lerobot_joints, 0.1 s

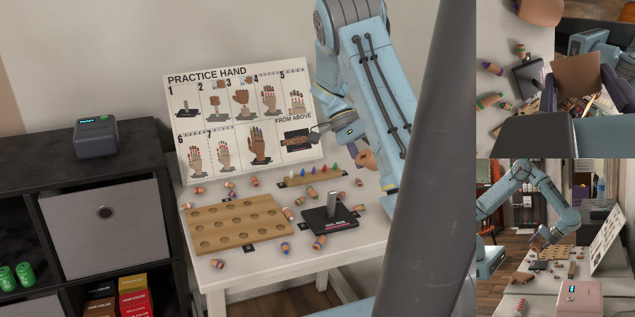R joints -3 44 -22 97 -35 102 25, 452 -119 125, -73 -8 -68, -65 -25 72, 55. Torso joints 472. Base. Camera -216 359 608, 83 -23 -51, -28 -96 -3
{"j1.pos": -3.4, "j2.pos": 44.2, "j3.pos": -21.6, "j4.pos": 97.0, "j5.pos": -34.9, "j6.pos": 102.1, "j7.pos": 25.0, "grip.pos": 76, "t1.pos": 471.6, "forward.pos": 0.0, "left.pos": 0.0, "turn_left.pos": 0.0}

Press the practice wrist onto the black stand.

{"j1.pos": -2.2, "j2.pos": 43.6, "j3.pos": -15.3, "j4.pos": 98.3, "j5.pos": -37.9, "j6.pos": 105.5, "j7.pos": 9.7, "grip.pos": 63, "t1.pos": 471.6, "forward.pos": 0.0, "left.pos": -0.1, "turn_left.pos": 0.0}
